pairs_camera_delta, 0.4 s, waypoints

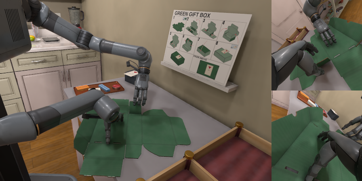R -112 186 787, -2 88 48, 9 -48 88, 96, tips 16 -33 111, 31 119 115, 6 121 116, -19 120 113. L 6 45 896, -14 88 45, 2 -45 89, 66, tips 17 -8 124, 28 -90 125, 6 -90 125, -16 -89 121. Base. Camera 529, 4 -89 -45

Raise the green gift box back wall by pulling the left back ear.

R: position x=-2 y=+8 z=+2 rotation rx=-1.5 ry=-0.5 rz=+0.4 grip=-1 thumb thumb_x=+0 thumb_y=+0 thumb_z=-1 index index_x=+0 index_y=+0 index_z=+0 middle middle_x=+0 middle_y=-5 middle_z=+3 ring ring_x=+0 ring_y=+0 ring_z=+0 | L: position x=+0 y=+6 z=+4 rotation rx=-0.1 ry=-0.2 rz=+0.5 grip=-33 thumb thumb_x=+0 thumb_y=-17 thumb_z=+0 index index_x=-2 index_y=+17 index_z=+0 middle middle_x=+0 middle_y=+19 middle_z=+0 ring ring_x=+2 ring_y=+19 ring_z=+0 | base forward=+0 left=+0 turn_left=+0.0
